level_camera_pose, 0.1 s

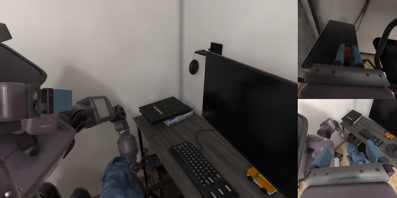R -218 148 306, 24 46 85, 97 -5 -24, 94. L -13 906 838, 90 18 39, 40 0 -92, 19. Camera 1456, -4 47 88, 100 9 0
R445537326524546585597495476094 L497727459590518539540500408019

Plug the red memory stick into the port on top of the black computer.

R446537327 L497728460590518539540500408000
